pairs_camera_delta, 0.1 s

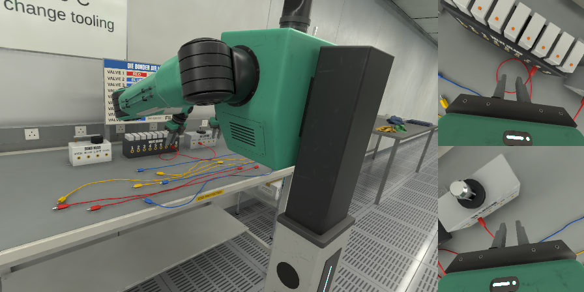R -18 -56 1433, -22 78 59, 94 1 33, 22. L -249 -21 1238, -40 81 43, 50 -20 84, 22. Base. Camera 457, 11 -95 -29

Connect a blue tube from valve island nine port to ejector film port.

R: position x=+62 y=+2 z=+26 rotation rx=-2.0 ry=+12.9 rz=+3.6 | L: position x=-21 y=+15 z=-48 rotation rx=+1.5 ry=-13.3 rz=-4.1 | base forward=+0 left=+0 turn_left=+0.0
